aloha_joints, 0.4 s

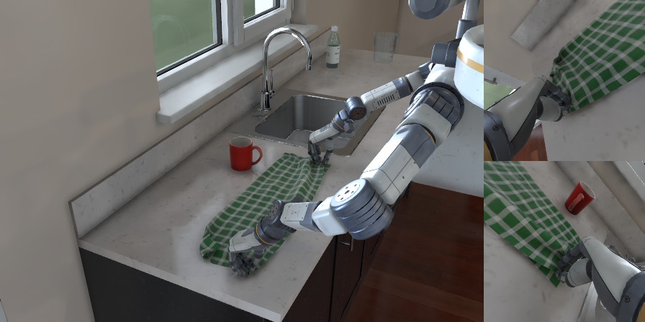R joints 33 65 -65 93 53 -28 20, 444 -283 927, 0 1 -100, 95 31 0, 4, tips 15 31 125, 21 50 125, 4 50 126, -13 48 122, -28 50 109. L joints 32 72 -72 103 26 -31 58, 407 305 926, 0 1 -100, -100 8 0, 0, tips 16 -41 124, 21 -55 125, 4 -51 126, -13 -48 122, -28 -50 109. Torso joints 746. Camera -48 1151 1749, 43 -77 -48, -88 -47 -2
[0.562, 1.263, -1.251, 1.795, 0.455, -0.547, 1.021, 0.00, 0.016, -0.041, 0.124, 0.021, -0.055, 0.125, 0.004, -0.051, 0.126, -0.013, -0.048, 0.122, -0.028, -0.050, 0.109, 0.577, 1.140, -1.133, 1.622, 0.917, -0.483, 0.346, 0.04, 0.015, 0.031, 0.125, 0.021, 0.050, 0.125, 0.004, 0.050, 0.126, -0.013, 0.048, 0.122, -0.028, 0.050, 0.109, 0.746]

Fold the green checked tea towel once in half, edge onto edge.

[0.562, 1.254, -1.254, 1.784, 0.458, -0.545, 1.016, 0.00, 0.020, -0.080, 0.103, 0.020, -0.036, 0.116, 0.005, -0.041, 0.120, -0.012, -0.048, 0.122, -0.028, -0.050, 0.109, 0.576, 1.134, -1.138, 1.610, 0.922, -0.481, 0.339, 0.00, 0.020, 0.073, 0.105, 0.019, 0.029, 0.115, 0.005, 0.041, 0.120, -0.013, 0.048, 0.122, -0.028, 0.049, 0.109, 0.746]
